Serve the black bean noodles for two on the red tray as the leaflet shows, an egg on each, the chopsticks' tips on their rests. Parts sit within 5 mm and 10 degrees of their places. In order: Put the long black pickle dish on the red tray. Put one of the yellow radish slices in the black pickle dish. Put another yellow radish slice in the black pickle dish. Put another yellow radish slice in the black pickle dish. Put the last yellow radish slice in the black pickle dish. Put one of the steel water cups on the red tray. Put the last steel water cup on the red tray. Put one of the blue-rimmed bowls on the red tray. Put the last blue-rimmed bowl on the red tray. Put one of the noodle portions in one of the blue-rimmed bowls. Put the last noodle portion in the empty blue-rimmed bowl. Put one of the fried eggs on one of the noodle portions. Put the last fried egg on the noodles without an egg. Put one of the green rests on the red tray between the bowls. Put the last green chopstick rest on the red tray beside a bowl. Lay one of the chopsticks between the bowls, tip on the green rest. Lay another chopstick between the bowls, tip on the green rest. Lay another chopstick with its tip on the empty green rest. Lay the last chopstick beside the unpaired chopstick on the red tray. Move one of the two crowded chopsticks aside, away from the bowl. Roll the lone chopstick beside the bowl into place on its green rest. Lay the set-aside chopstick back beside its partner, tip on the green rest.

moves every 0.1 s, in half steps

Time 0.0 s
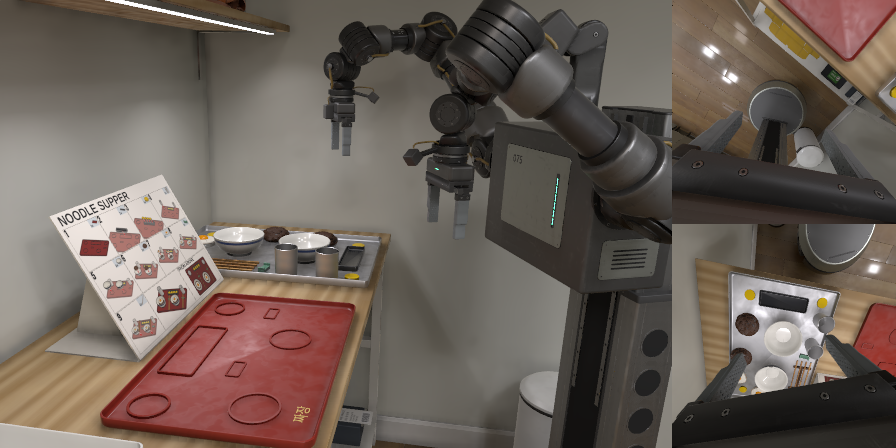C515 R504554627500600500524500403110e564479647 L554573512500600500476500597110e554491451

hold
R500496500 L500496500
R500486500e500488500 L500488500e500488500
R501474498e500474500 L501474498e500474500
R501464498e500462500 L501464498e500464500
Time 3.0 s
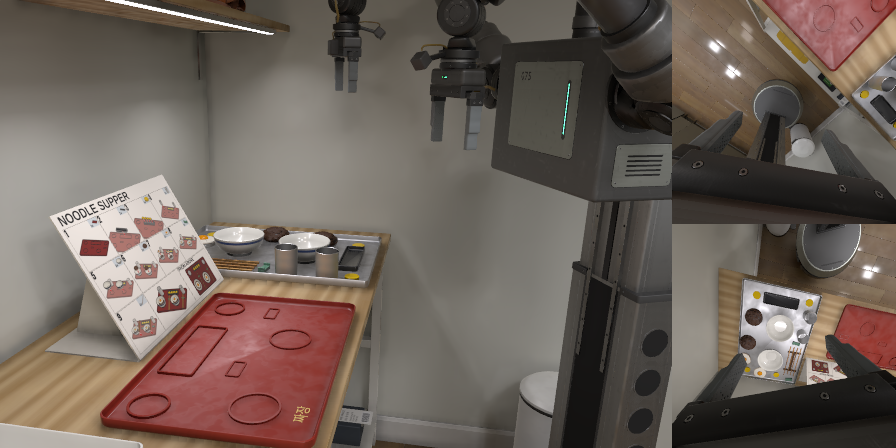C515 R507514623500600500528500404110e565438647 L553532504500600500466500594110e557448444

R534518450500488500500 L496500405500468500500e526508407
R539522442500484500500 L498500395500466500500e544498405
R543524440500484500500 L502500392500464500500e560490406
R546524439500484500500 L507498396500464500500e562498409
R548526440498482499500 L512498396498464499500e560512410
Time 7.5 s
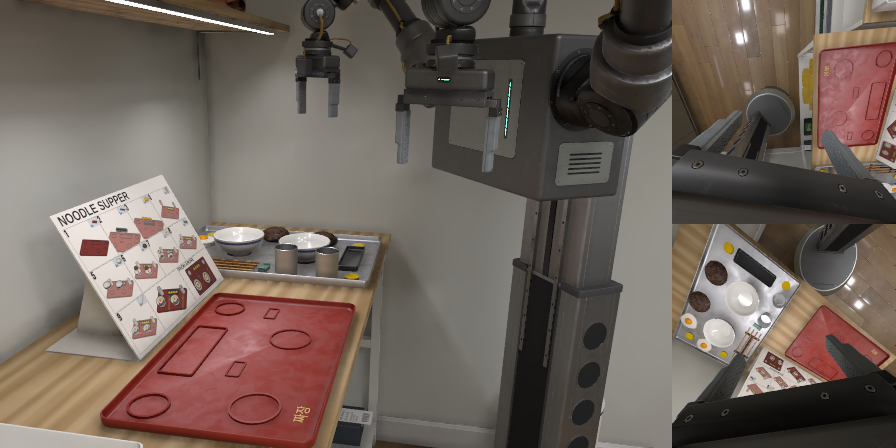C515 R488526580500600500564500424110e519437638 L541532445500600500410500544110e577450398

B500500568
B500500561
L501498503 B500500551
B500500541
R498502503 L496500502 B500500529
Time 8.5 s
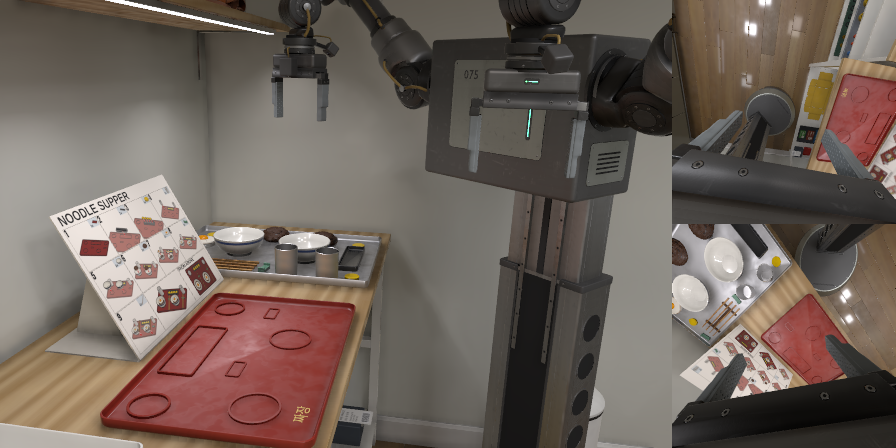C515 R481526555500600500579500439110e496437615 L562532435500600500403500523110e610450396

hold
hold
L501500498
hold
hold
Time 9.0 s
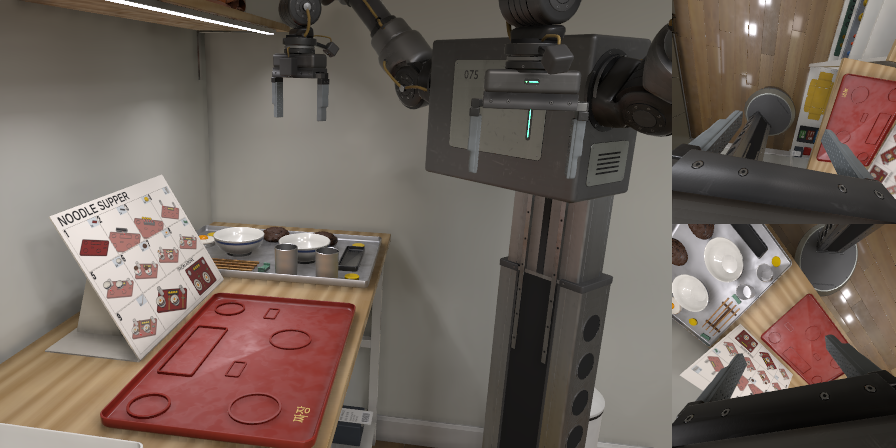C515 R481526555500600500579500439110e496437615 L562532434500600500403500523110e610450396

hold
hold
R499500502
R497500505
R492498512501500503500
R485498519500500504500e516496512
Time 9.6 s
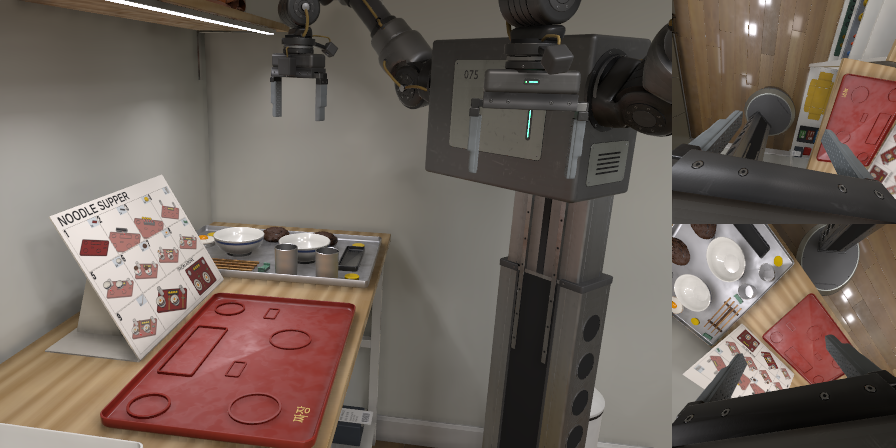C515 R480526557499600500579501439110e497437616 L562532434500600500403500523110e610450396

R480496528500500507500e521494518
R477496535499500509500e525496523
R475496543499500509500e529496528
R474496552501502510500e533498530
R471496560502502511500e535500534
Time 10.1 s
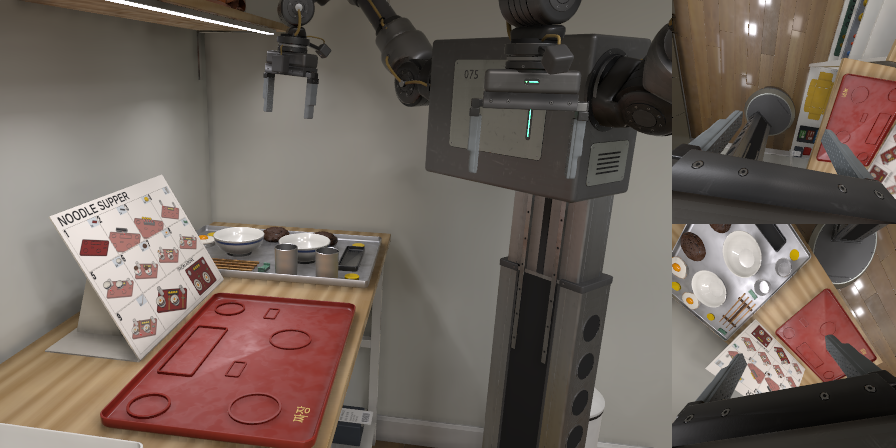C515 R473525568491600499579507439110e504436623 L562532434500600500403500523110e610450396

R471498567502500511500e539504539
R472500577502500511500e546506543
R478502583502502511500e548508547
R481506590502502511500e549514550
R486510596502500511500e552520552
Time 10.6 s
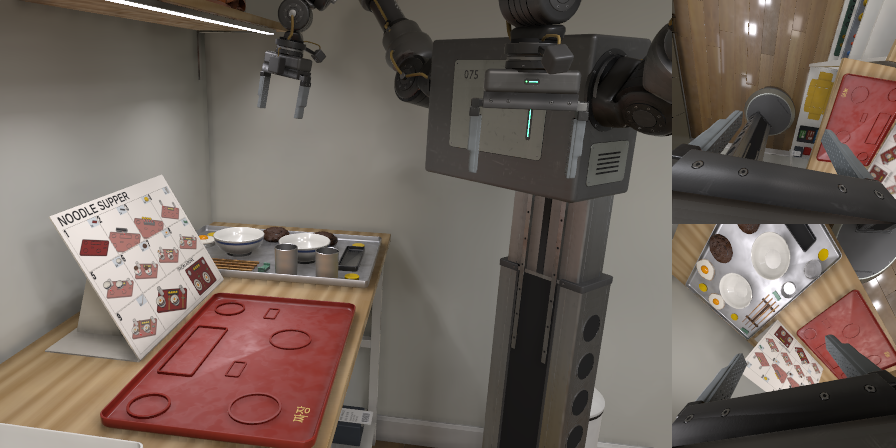C515 R467526590482598501577515439110e516439636 L562532434500600500403500523110e610450396

R494518598504498509500e555524552
R500524600503498507500e555530552
R509532598504498505500e552538552
R517540596503498502500e552544552
R525550592503496499500
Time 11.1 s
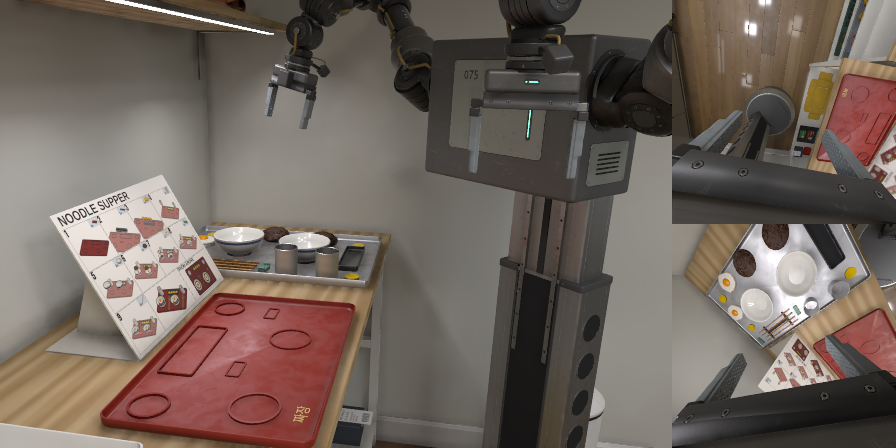C515 R469535616477597501578519441110e530449650 L562532434500600500403500523110e610450396

R531558586503494499500
R535566575501492498500e545558545
R540572564500490496500e539564544
R545576552502488494500e535566539
R547580542501486491500e530568535
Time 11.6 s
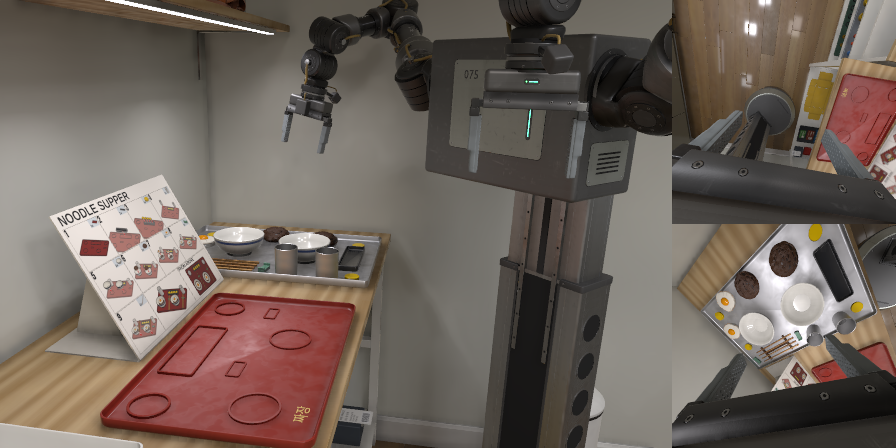C515 R479554634481598500584516449110e542465663 L562532434500600500403500523110e610450396

R547580530498486492500e527568529
R546578520498484492500e523568527
R547578511498482492500e519566522
R546574503496482491500e515560517
R541568495496482491500e512556515
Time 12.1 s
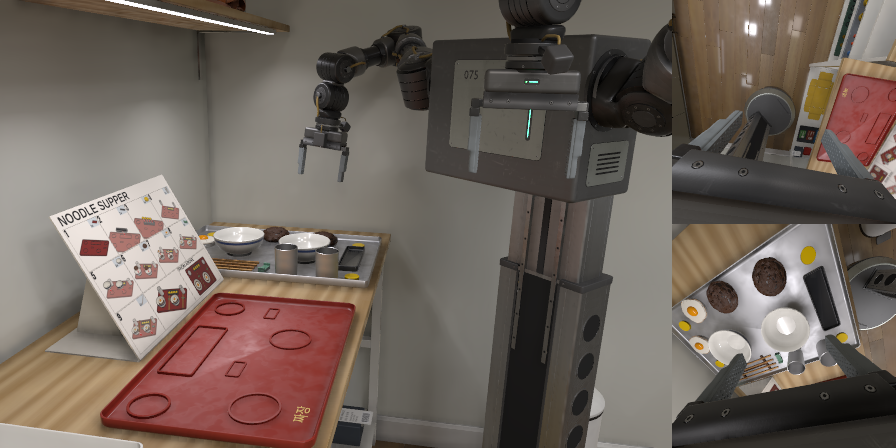C515 R491575637489599494592508463110e548484669 L562532434500600500403500523110e610450396

R536562492495482492500e505556510
R534556488495482492500e504552509
R532550487497484493500e503546507
R526542488498486496500e505538503
R522532488498488496500e505530503
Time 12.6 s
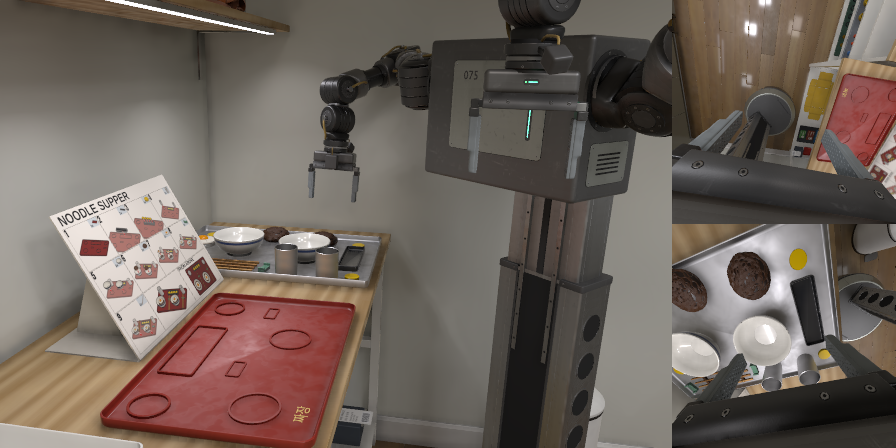C515 R499589634495599490597502477110e550497672 L562532434500600500403500523110e610450396

R516524489498490496500e501526503
R513518491498492496500
R506512494
R502506497
hold
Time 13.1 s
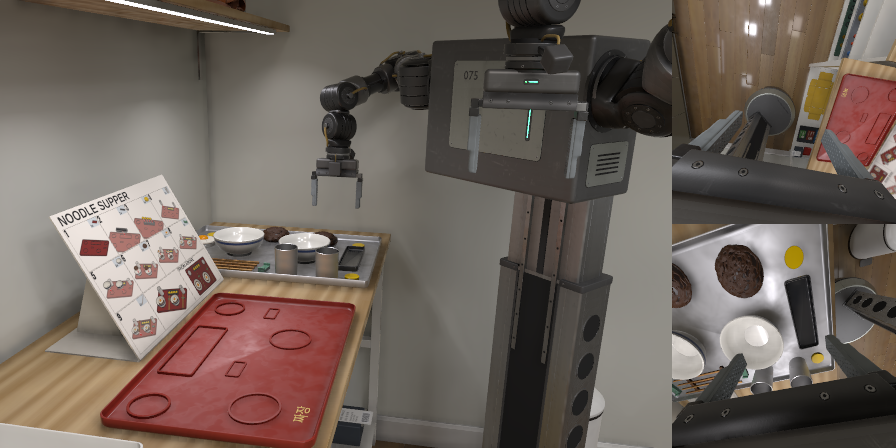C515 R502593632498599488598500482110e550501672 L562532434500600500403500523110e610450396

hold
R502498501500500500460
R502490501500500500460
R502460501500500500460e505456496
R504428500503500499460e507426493
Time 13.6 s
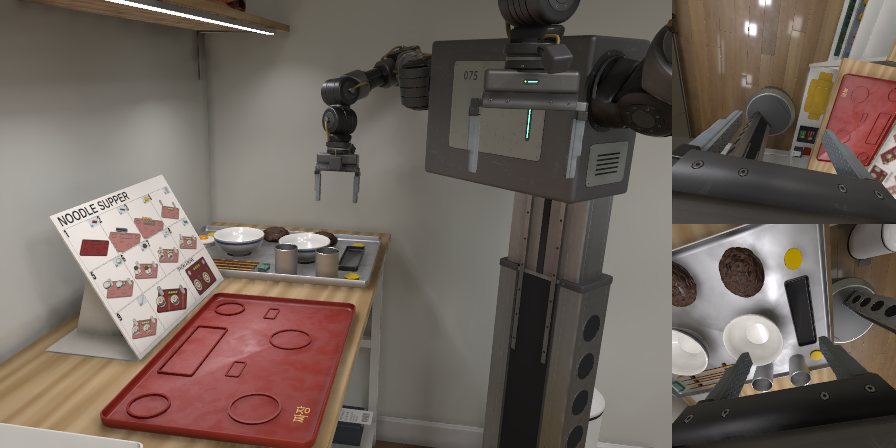C515 R502587633498599488598500482086e550497672 L561532434500600500403500523110e610450396

R514408500508500498460e510398485
R525416497511500498460e510410480
R528486497513500499460
R522566500511500498472
R512608503
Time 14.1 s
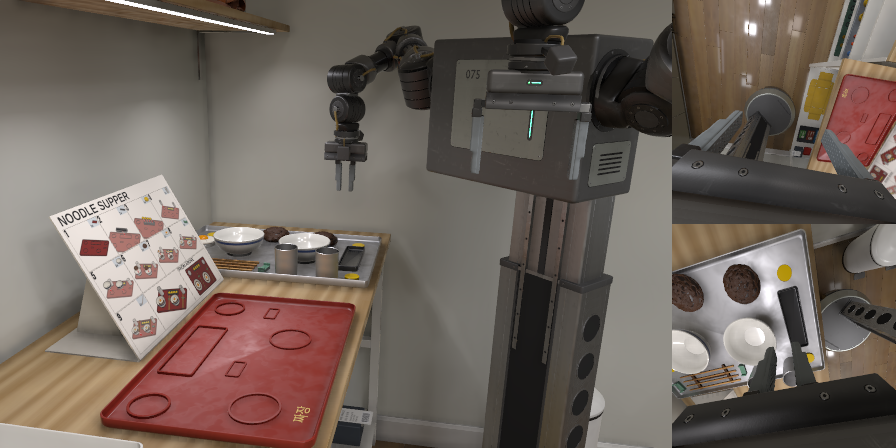C515 R508584632500600498598500482022e549485670 L562532434500600500403500523110e610450396

R506616506503500499500
R503612502503500499500e466576509
R505608496
R505598496
R504588500502500501500
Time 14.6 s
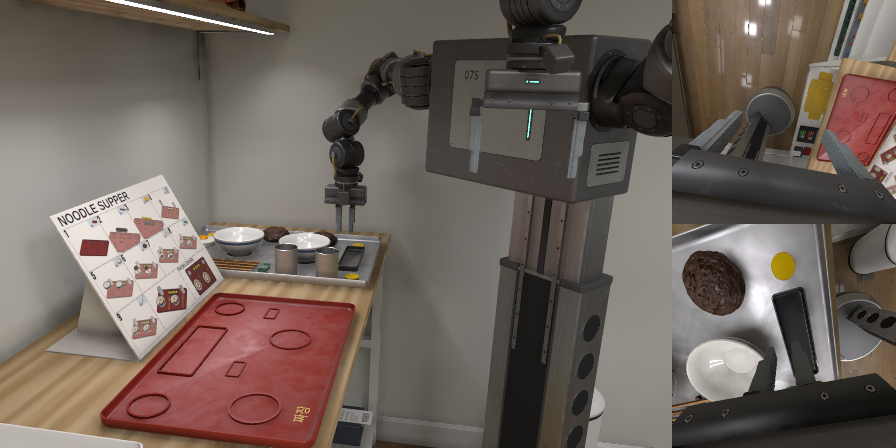C515 R508613632500600500598500482022e538503672 L562532434500600500403500523110e610450396

R502570501e482544498
R500546500e491532499
R500522500
R503506499
hold
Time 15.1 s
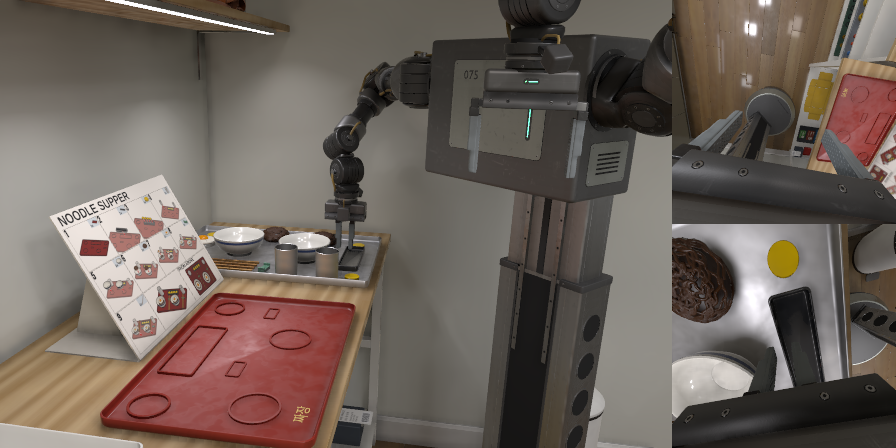C515 R509622633500600500598500482022e535510671 L562532434500600500403500523110e610450396

hold
hold
R499502497
R497506493500498500500
R496506491
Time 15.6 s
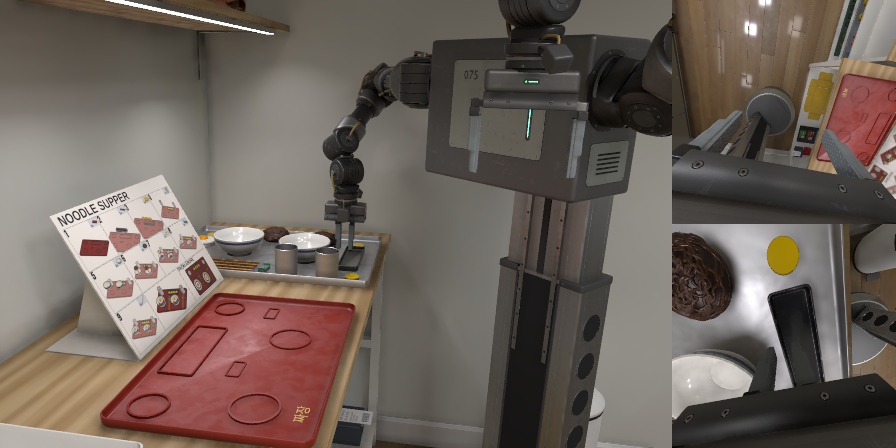C515 R508623632500600500598500483022e534511671 L562532434500600500403500523110e610450396

R496506491500498500500
R499506490
R498508492500498500500
R498508492
R498506492500498500500
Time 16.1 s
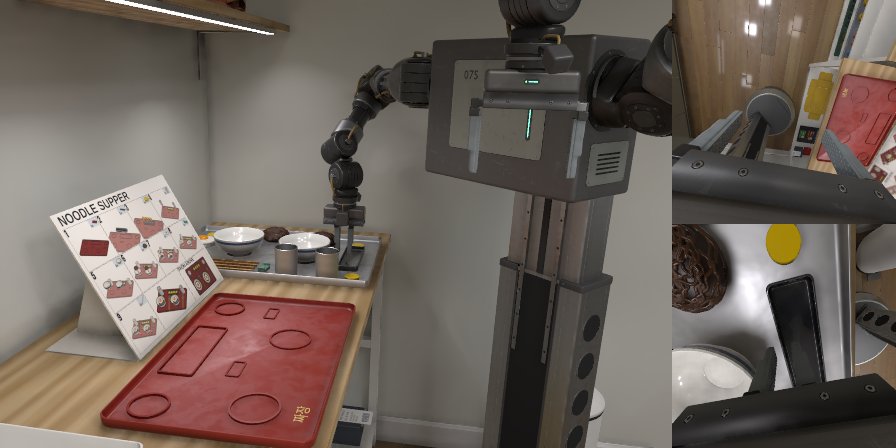C515 R508625629500600500599500484022e531513670 L562532434500600500403500523110e610450396

R499508494
R498508499
R500508500
R500508500
R500510500
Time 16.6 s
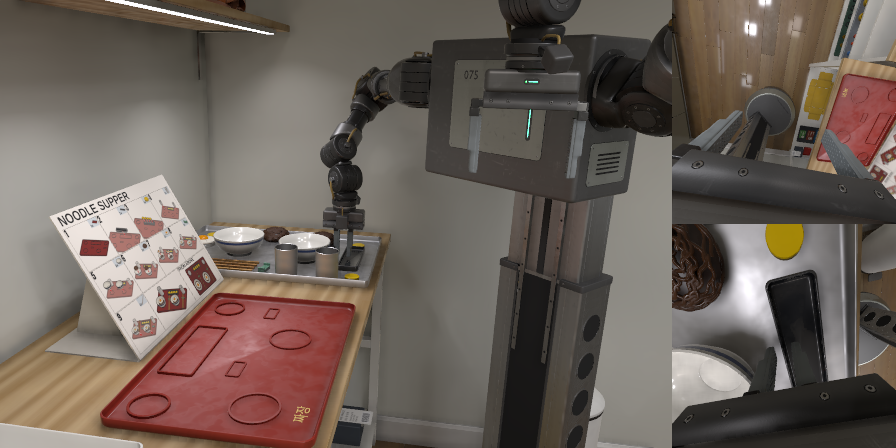C515 R507627629499600500599501484022e529514670 L562532434500600500403500523110e610450396

R500508500
R500506500e474486496
R500506500e453472492
R499508502e437468484
R500508500e435472480
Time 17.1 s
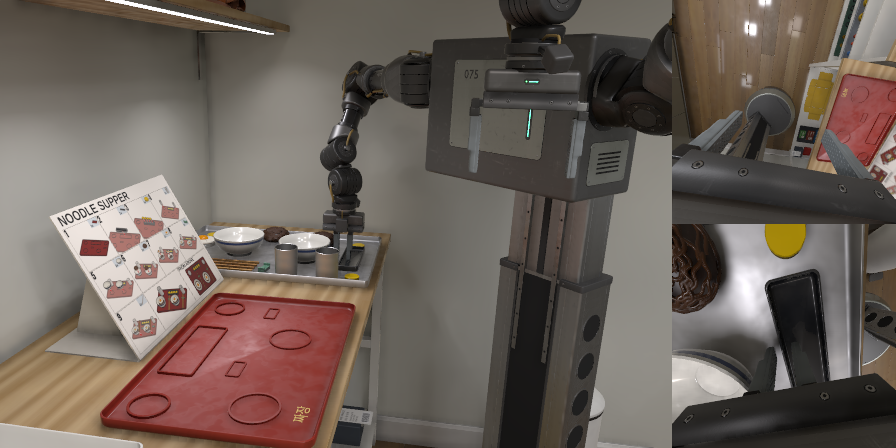C515 R507629629500600500599500484022e520510668 L562532434500600500403500523110e610450396

R501508498e451484483
R501500498e517508506
Re532514513
hold
hold
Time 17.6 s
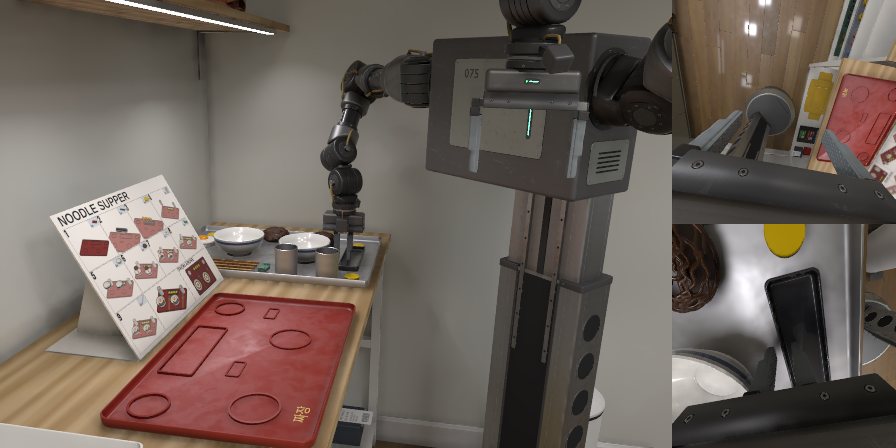C515 R507629629499600500599500484022e519509667 L562532434500600500403500523110e610449396

hold
hold
R500498500
R500494500500500500478e492492497
Re489490498
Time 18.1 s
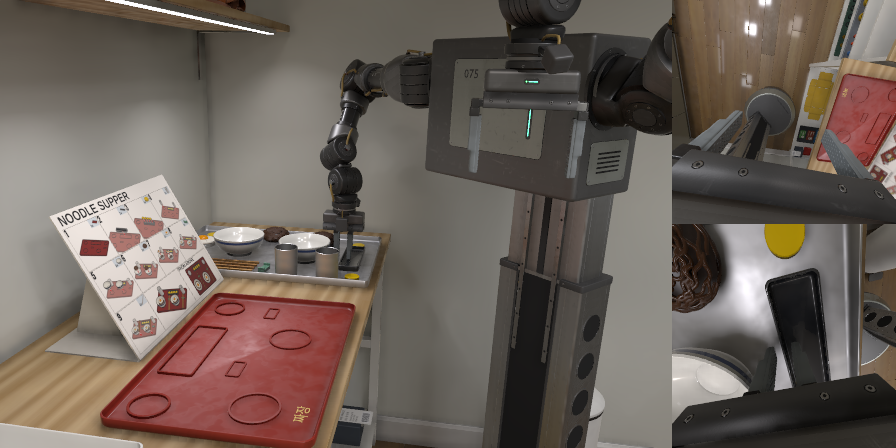C515 R507628629500600500599500484018e518509667 L562532434500600500403500523110e610450396

hold
Re492496497
hold
hold
hold
hold
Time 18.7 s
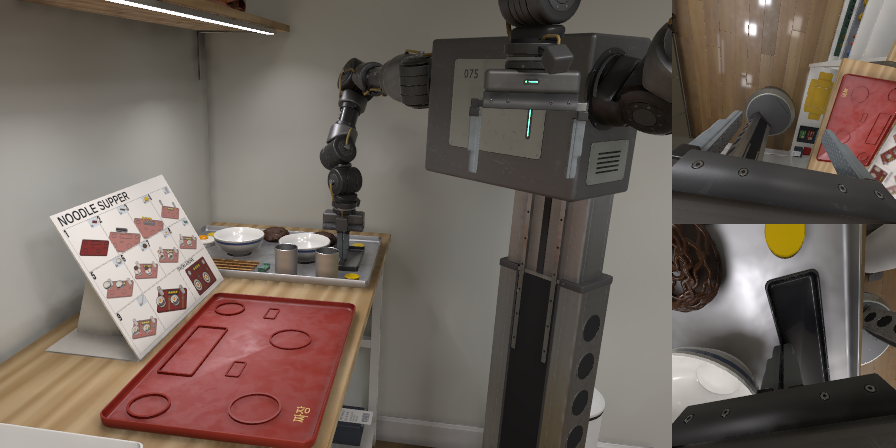C515 R507628629500600500599500484002e517508666 L562532434500600500403500523110e610449396

R502482501e505486503
R500462500e512470503
R496438495
R488418490
R474408481
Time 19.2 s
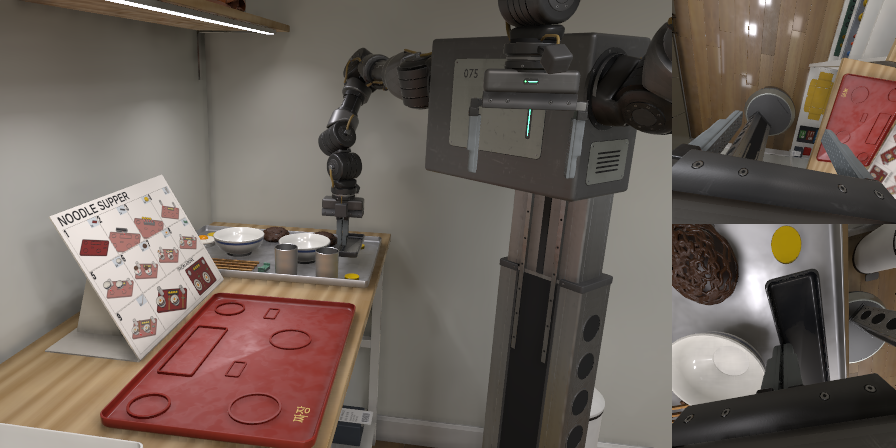C515 R507618628500600500599500484002e522500668 L561532434500600500403500523110e610449396

R459406471
R443418459e473486490
R428434449e450508485
R417452440
R413466432
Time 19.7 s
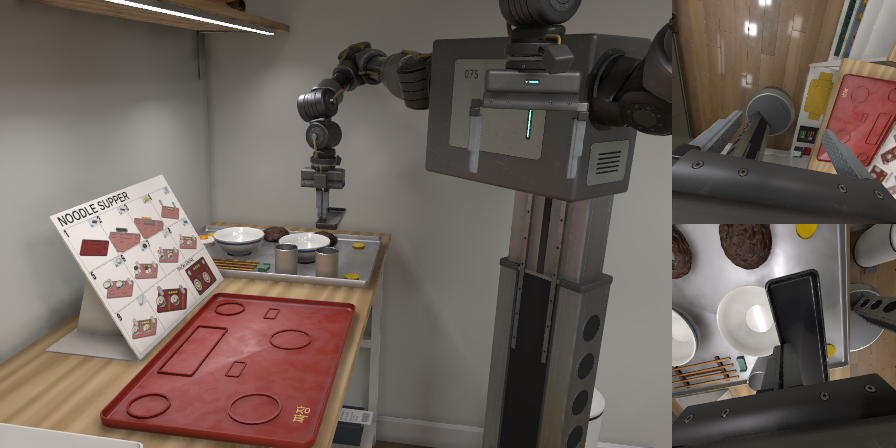C515 R490596617500600500599500485002e514497665 L562532434500600500403500523110e610450396

R411480427
R412490425
R415496422
R418498420
R422500417
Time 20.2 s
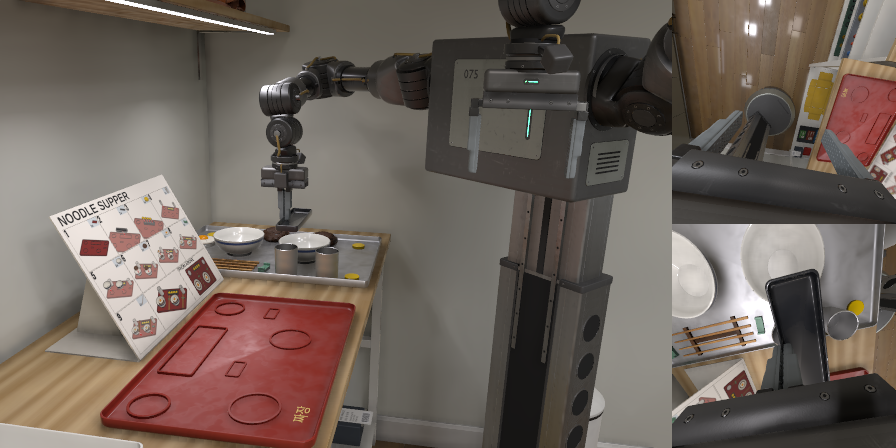C515 R467593597500600500599500484002e488508650 L562532434500600500403500523110e610450396

R426500415e419526422
R431498411e423512416
R434498406e430502413
R441500403500500500500e433492405
R447500400e441482403
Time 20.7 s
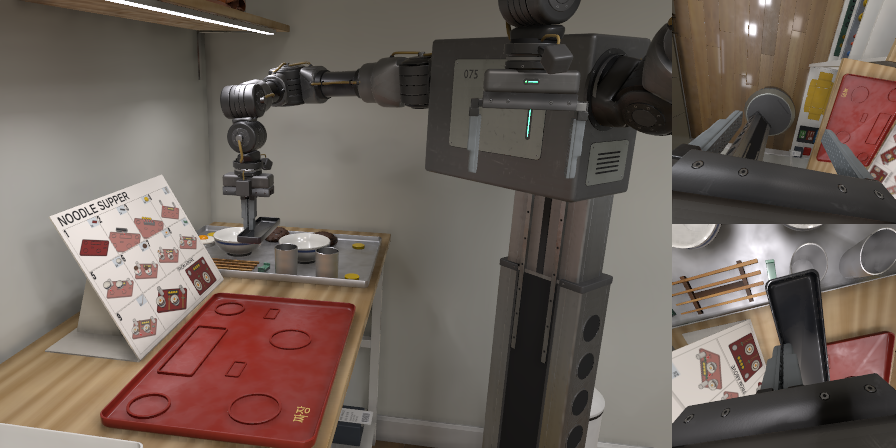C515 R449593572501600500599500484002e468511627 L562532434500600500403500523110e610450396

R451498398e447472397 Le501500498
R458498395e452464393
R463498394e461462390
R467498391e469458385
R472498392e478468386
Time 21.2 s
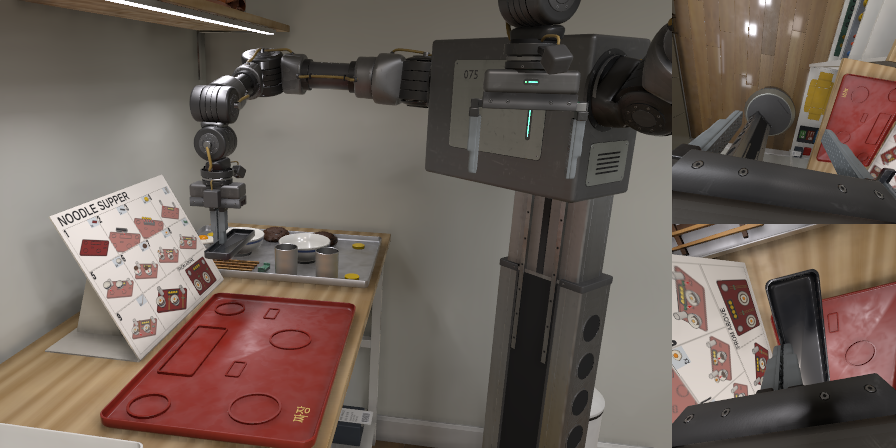C515 R438593544500600500599500484002e456502597 L562532434500600500403500523110e610450396

R474498388e485484386
R481506388e492502386
R485514389e499512386
R488524393
R487536397
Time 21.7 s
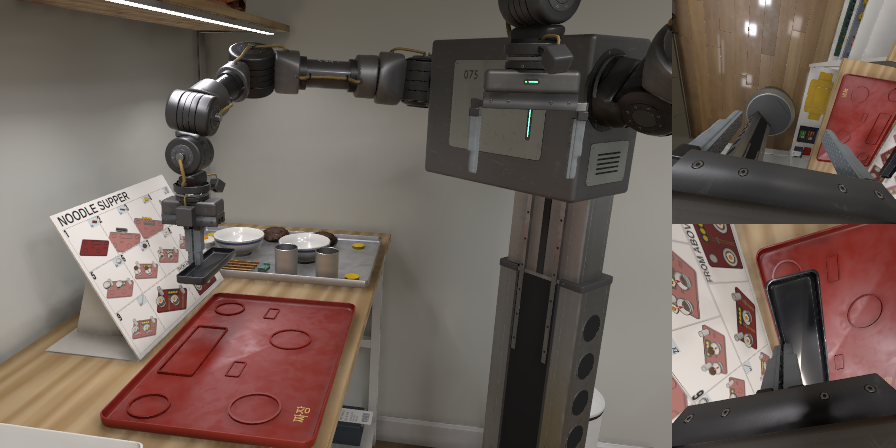C515 R432596514500600500599500484002e455502566 L562532434500600500403500523110e610450396

R490556408
R492572419
R496582443
R498582466
R497568486
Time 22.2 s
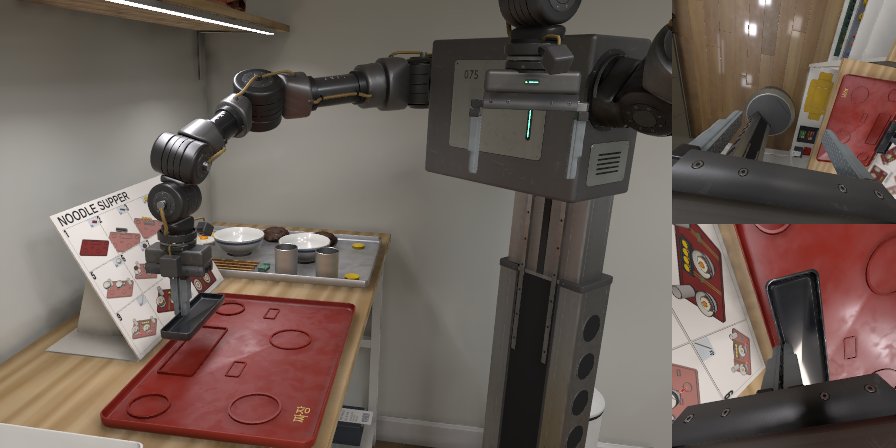C515 R430615495500600500599500485002e462518541 L562532434500600500403500523110e610450396

R499546497
R499524502
R501508503
hold
hold
hold
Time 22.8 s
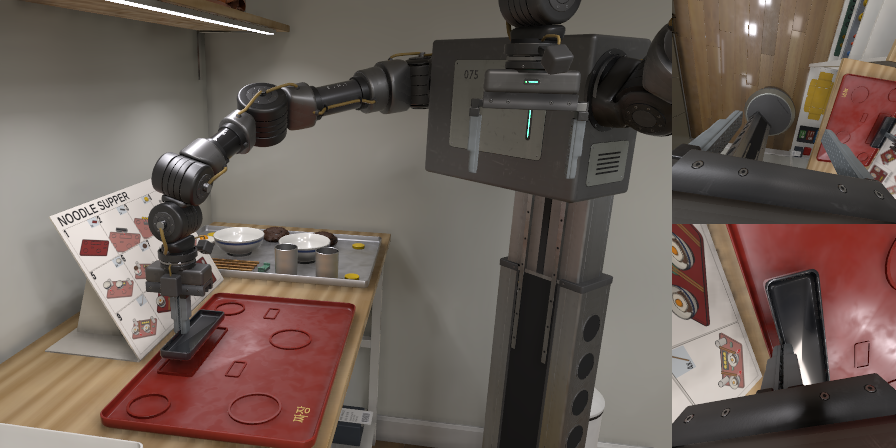C515 R430621495500600500599500485002e464523538 L562532434500600500403500523110e610450396

R500504500
R499508502
R499510502
R500510500
R502512501
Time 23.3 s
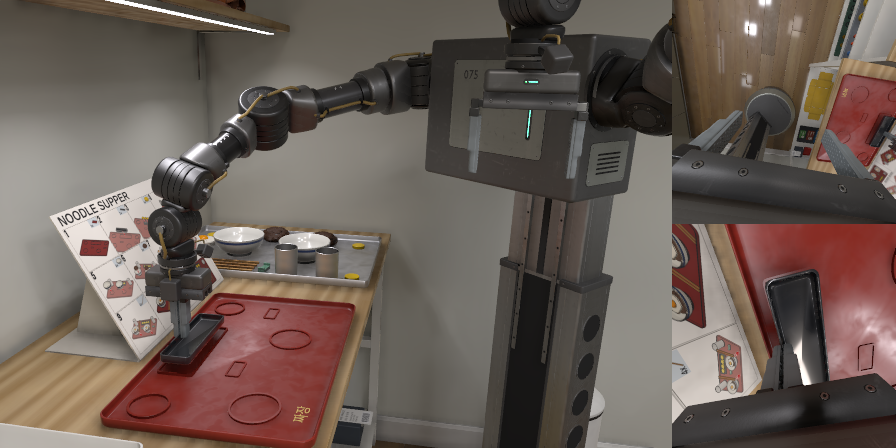C515 R430623495500600500599500485002e465525537 L562532434500600500403500523110e610450396

R502512501
R500510500
R500510500
R500510500
R500510500
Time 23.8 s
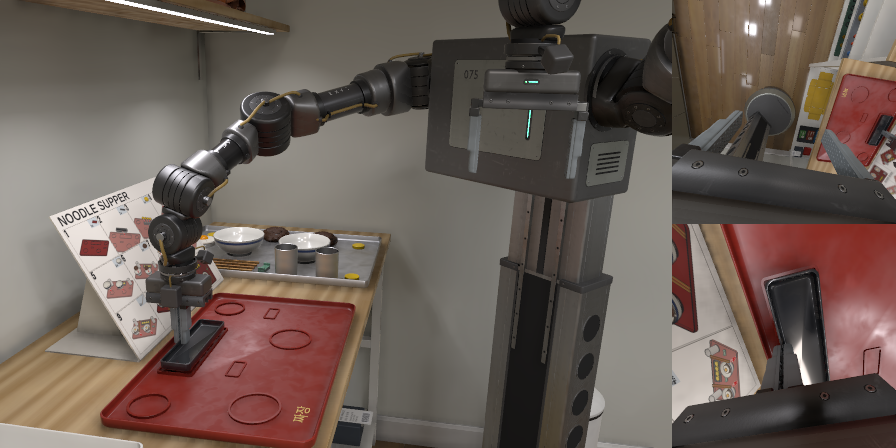C515 R430627495500600500599500485002e466527536 L562532434500600500403500523110e610450396

R502510501
hold
R500502500
hold
R501500498500500500510
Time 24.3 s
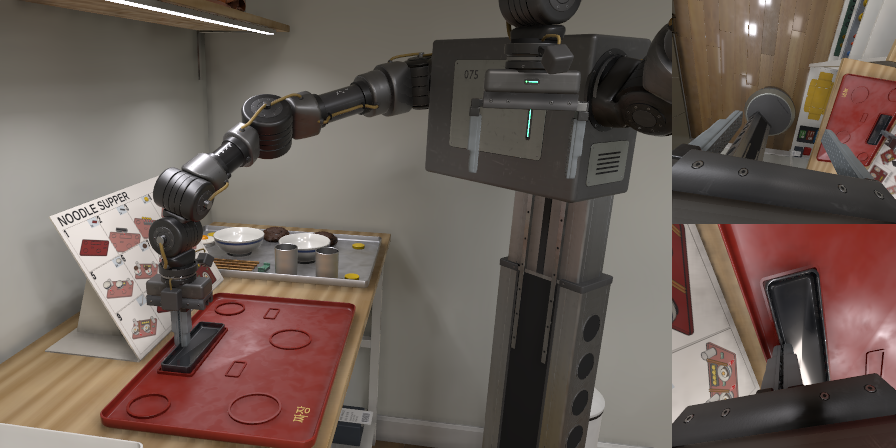C515 R430628495500600500599500484002e467528536 L562532434500600500403500523110e610450396

hold
R500500500
hold
hold
hold
R500484500
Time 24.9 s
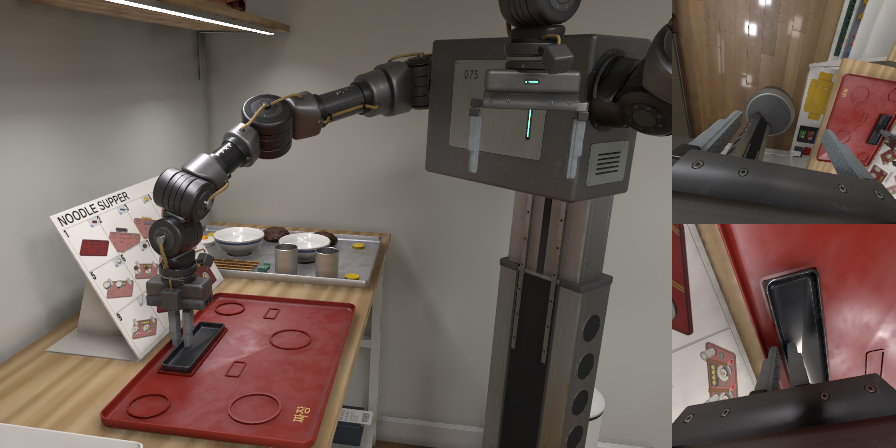C515 R430628495500600500599500485012e467529535 L562532434500600500403500523110e610450396

R500462500500500500536
R500438507
R500422514501498498500
R501408532501496498500
R504406550504494498500
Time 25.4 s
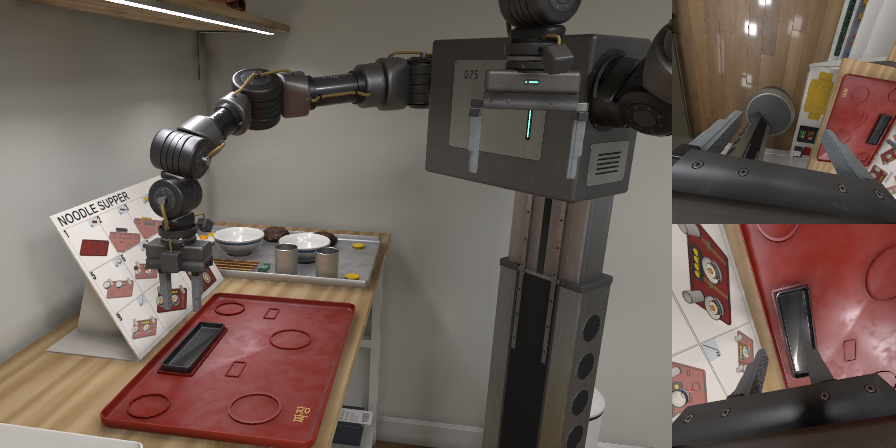C515 R430608500500600501599500486048e460516545 L562532434500600500403500523110e610450396

R505418574507490497500e472430574
R507436590508486498500e476440582
R507454604510486499500e480454591
R507472611510486499500e488468590
R504488616511484498500
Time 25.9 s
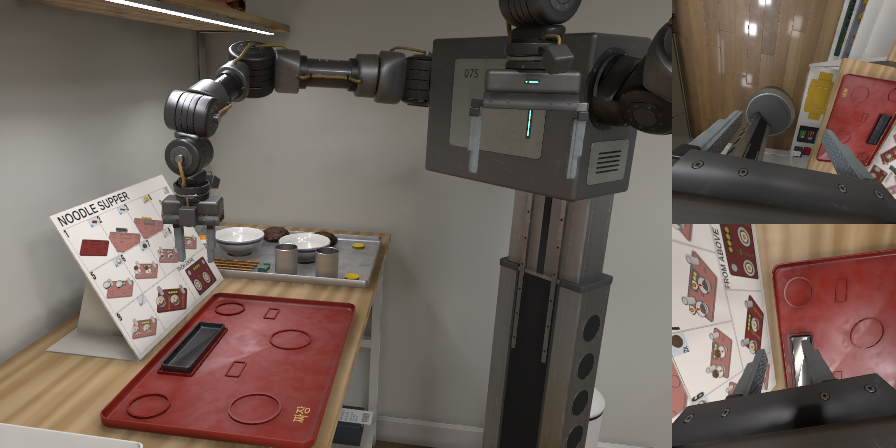C515 R432595526500600508600500499048e455501568 L562532434500600500403500523110e610449396

R504496616511484498500
R502498615510484499500
R502498615510484499500
R500500616511484502500
R496500614511484502500e513488577
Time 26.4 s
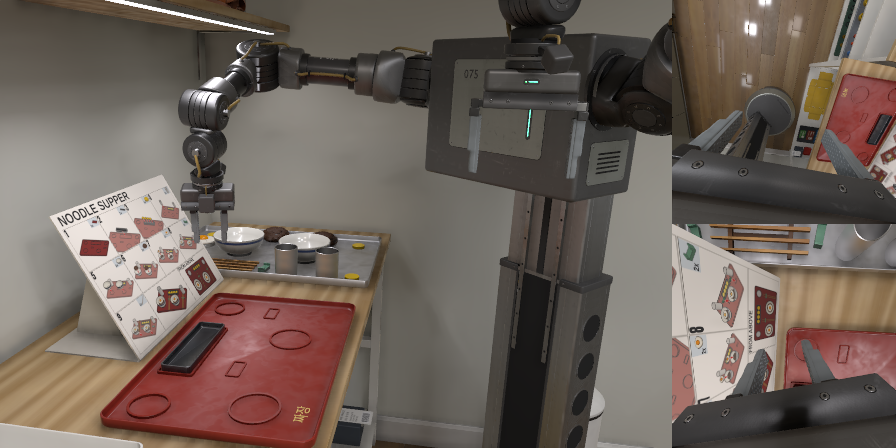C515 R432595554498599516599500512048e455499591 L562532434500600500403500523110e610450396

R496500614509484501500
R494498614509484501500
R491498615511484502500
R488500616511484502500
R487500613511484502500
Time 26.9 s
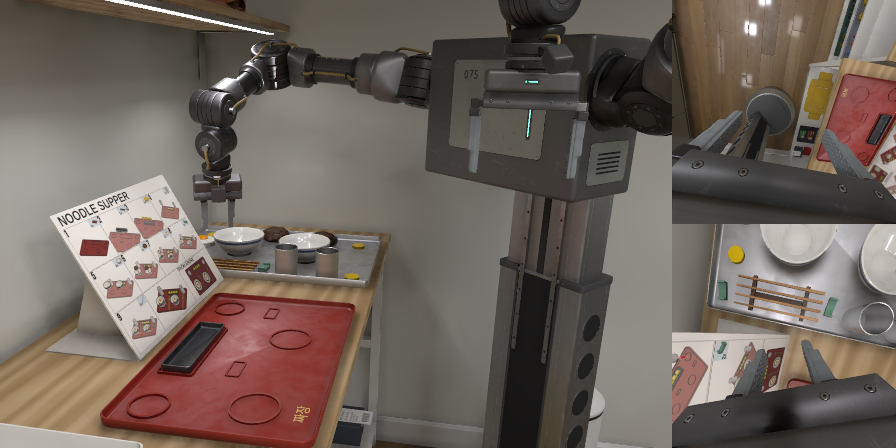C515 R429595588493597525596500529048e461498613 L562532434500600500403500523110e610450396

R485500614510484504500
R481498611510484504500e535500567
R479498615511484505500
R477498611511484505500
R475500610510484504500
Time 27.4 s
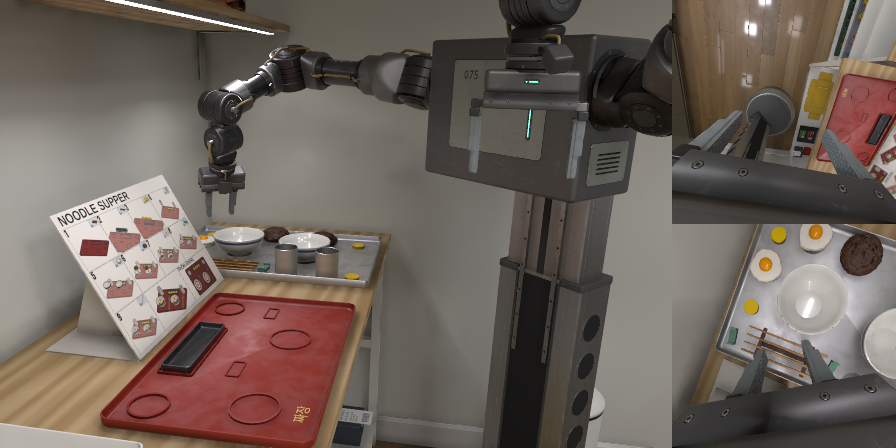C515 R424594618486594532590499543048e471500631 L562532434500600500403500523110e610450396

R471500609508484505500
R471500612510484506500e546530558 Le498500499
R471498609510484506500
R470498611508484505500
R465502608507484507500
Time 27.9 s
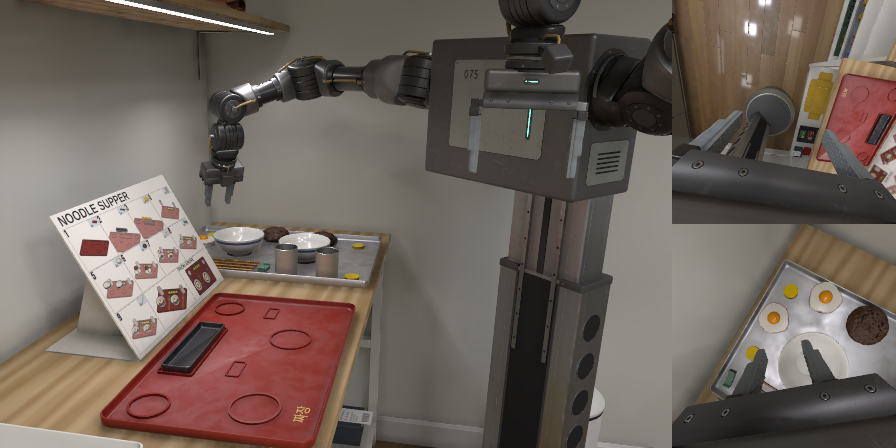C515 R417594644478591535584499555048e482506644 L562532434500600500403500523110e610450396

R464508605509484508500
R465522603507484507500
R465536599507486507500
R469556587507486507500
R472572570506488506500e475534472 Le501500498
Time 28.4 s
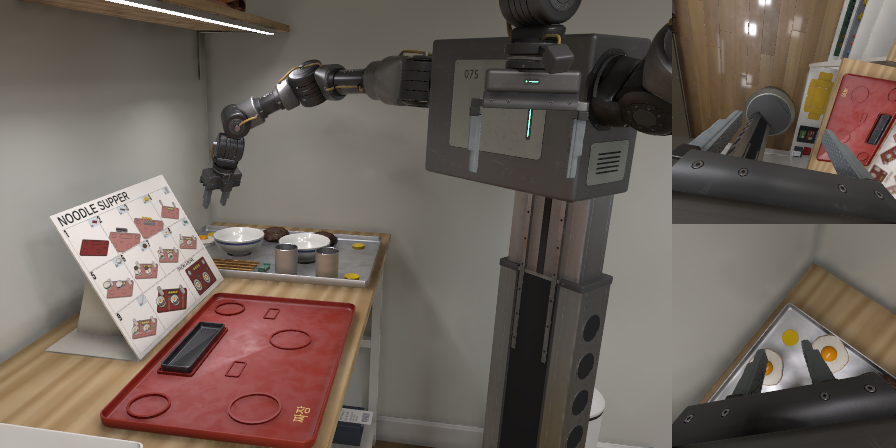C515 R407604673468587538575499567048e483510646 L562532434500600500403500523110e610450396

R479582548504492505500e473552464
R488588530502494504500e472560458
R495574511
R498548499
R500526496
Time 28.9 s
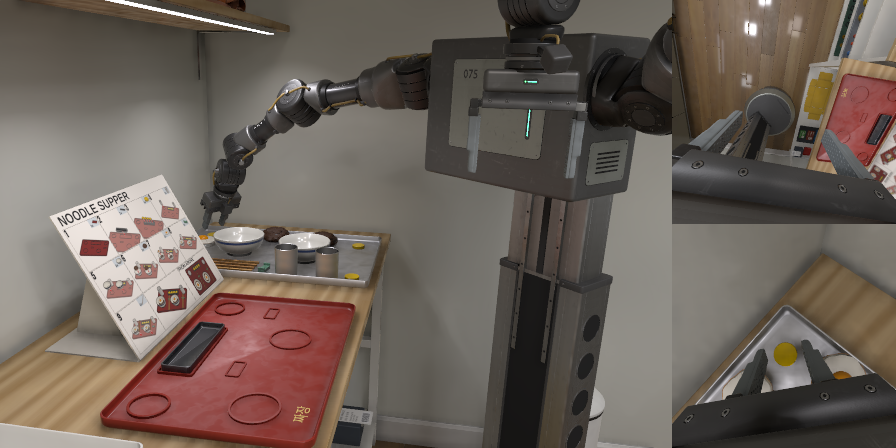C515 R405622679465585538572499569048e477523636 L561532434500600500403500523110e610450396

hold
hold
hold
R498514499
R497524498
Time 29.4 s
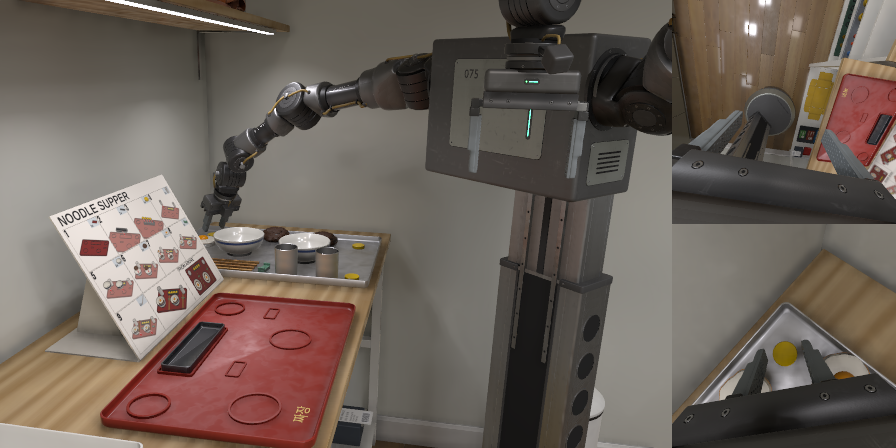C515 R405624679464586538572500569048e476525635 L562532434500600500403500523110e610450396

R498526496
R501520498
R502512501
R500506500
R500502500
